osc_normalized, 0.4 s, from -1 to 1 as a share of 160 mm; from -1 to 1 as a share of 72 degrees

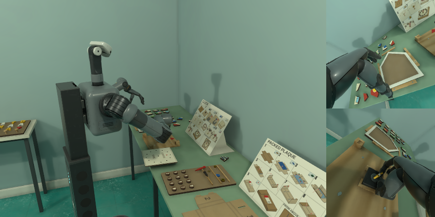R 529 146 28, 1 1 -100, 35 94 1, 5, tips 17 30 108, 25 58 109, 6 45 65, -13 42 58. L 474 496 214, 0 -1 -100, -100 9 0, 96, tips 17 13 122, 29 -106 123, 6 -107 125, -18 -107 121. Base. Camera -281 -1332 830, 46 83 -32, 87 -49 -2

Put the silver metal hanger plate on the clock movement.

[0.008, 0.013, 0.000, 0.000, 0.000, 0.000, 1.00, 0.000, 0.000, 0.000, 0.000, 0.000, 0.000, 0.000, 0.000, 0.000, 0.000, 0.000, 0.000, 0.000, 0.000, 0.000, 0.000, 0.000, 0.000, -1.00, 0.000, 0.000, 0.000, 0.000, 0.000, 0.000, 0.000, 0.000, 0.000, 0.000, 0.000, 0.000, 0.000, 0.000, 0.000]
